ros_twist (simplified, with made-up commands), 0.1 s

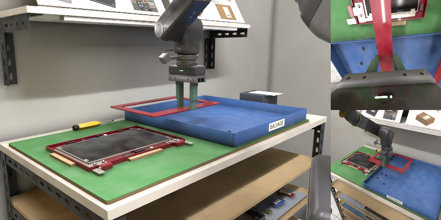R 526 -359 889, 0 0 -100, 94 -35 0, 40. Base. Camera 179 532 1064, 42 -89 -20, -91 -42 0

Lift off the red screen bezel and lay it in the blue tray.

twist: {linear: {x: -0.036, y: -0.234, z: -0.017}, angular: {x: 0.00, y: 0.00, z: 0.00}}
gripper: {position: 0.030}
cmd_vel: {linear: {x: 0.000, y: 0.000}, angular: {z: 0.00}}
